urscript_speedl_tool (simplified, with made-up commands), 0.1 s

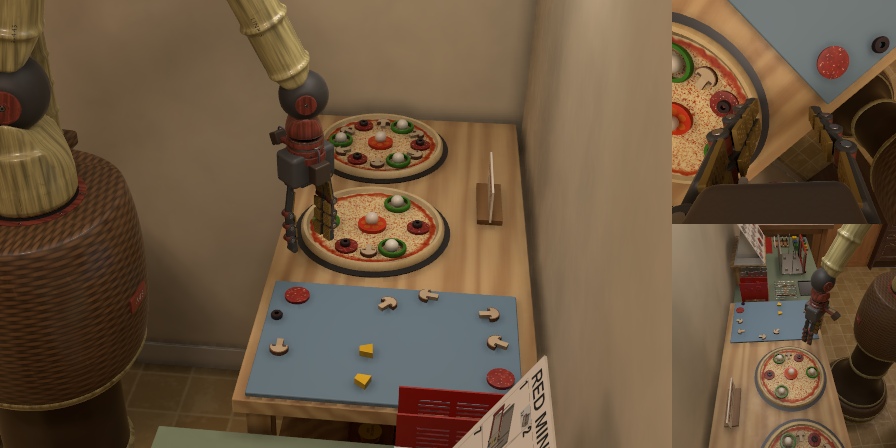R -54 955 1391, 1 100 1, -76 1 -65, 59. Base. Camera 1042, 0 56 83, 100 0 0

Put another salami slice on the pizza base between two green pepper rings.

speedl(in_tool([0.145, 0.169, 0.064, 0.01, 0.02, 0.51]), a=5)
rq_move(141)
set_base([0.000, 0.000, 0.00])
